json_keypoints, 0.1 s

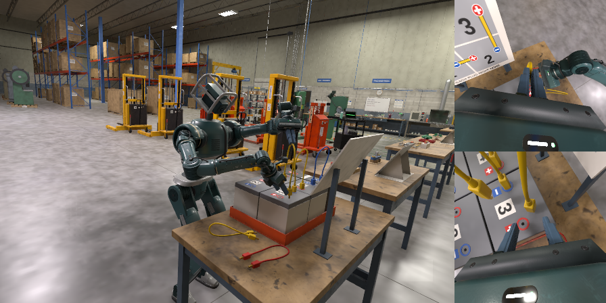R 590 -146 253, 27 59 -76, 91 -42 0, 50. L 594 -96 479, 47 -54 -70, -76 -65 -2, 6. Base. Camera 981 -1222 665, -54 81 -22, 82 56 7
{"right": {"points": [557.2, -216.0, 344.6, 558.5, -131.0, 253.1, 621.6, -160.5, 253.0]}, "left": {"points": [537.6, -32.0, 562.7, 584.3, -104.8, 478.6, 604.0, -88.2, 479.0]}, "base": [0.0, 0.0, 0.000]}

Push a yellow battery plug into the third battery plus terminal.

{"right": {"points": [557.2, -216.1, 344.8, 558.5, -131.0, 253.4, 621.5, -160.5, 253.3]}, "left": {"points": [537.3, -31.9, 563.1, 586.2, -102.9, 479.0, 601.5, -89.9, 479.4]}}
